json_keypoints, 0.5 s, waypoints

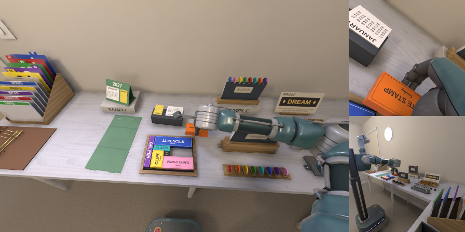R 513 -88 88, 0 0 -100, 99 -12 0, 47, tips 15 14 124, 23 76 126, 7 77 125, -10 42 56, -22 41 51. Base. Camera 132 0 593, 67 4 -74, 6 -100 0
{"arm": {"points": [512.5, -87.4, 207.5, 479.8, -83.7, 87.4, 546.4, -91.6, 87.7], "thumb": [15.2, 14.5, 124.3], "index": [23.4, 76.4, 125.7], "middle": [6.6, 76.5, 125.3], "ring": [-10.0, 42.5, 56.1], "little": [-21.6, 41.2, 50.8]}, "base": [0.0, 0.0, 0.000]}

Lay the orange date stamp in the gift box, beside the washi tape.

{"arm": {"points": [425.0, -21.8, 199.4, 397.3, -22.3, 79.7, 449.8, -21.7, 79.1], "thumb": [16.2, 31.5, 121.5], "index": [22.7, 67.9, 124.5], "middle": [6.4, 68.3, 123.4], "ring": [-10.1, 42.7, 55.8], "little": [-21.2, 41.2, 50.8]}, "base": [-0.1, 0.0, 0.000]}
